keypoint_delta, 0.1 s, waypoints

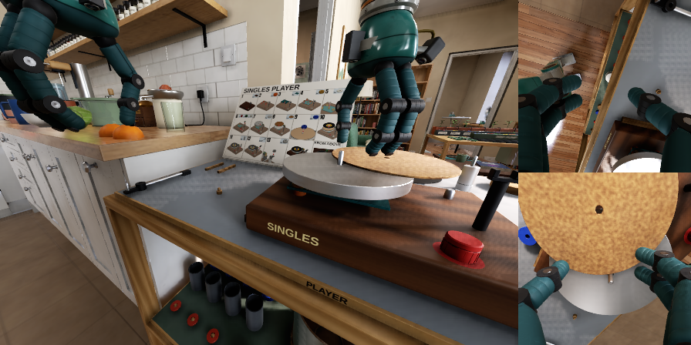R 156 36 268, -1 100 1, 12 1 -99, 72, tips 0 -48 146, 12 41 147, -12 41 147. L -197 2 224, 0 100 0, 28 0 96, 50, tips 0 34 145, 12 -33 147, -12 -32 147. Base. Head 0 19. Camera 177, 0 32 95, 100 0 0

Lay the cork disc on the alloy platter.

R501500501500499486499499513t500507500i500492500m500492500 L499500499t500500500i500499500m500500500 B500500500 E496500
